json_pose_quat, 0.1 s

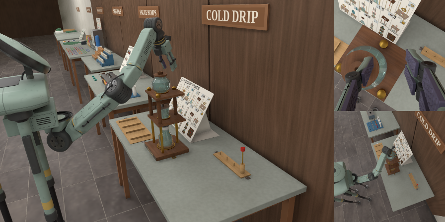R 821 54 521, 37 22 -90, 52 -85 0, 50. Base. Camera 257 -1289 854, 34 86 -38, 92 -39 -7
{"arm": {"position": [0.821, 0.054, 0.521], "rotation": [0.058, -0.940, -0.264, -0.211], "gripper": 0.050}, "base": [0.000, 0.000, 0.000]}

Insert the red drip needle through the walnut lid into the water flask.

{"arm": {"position": [0.834, 0.026, 0.507], "rotation": [0.057, -0.940, -0.246, -0.228]}}
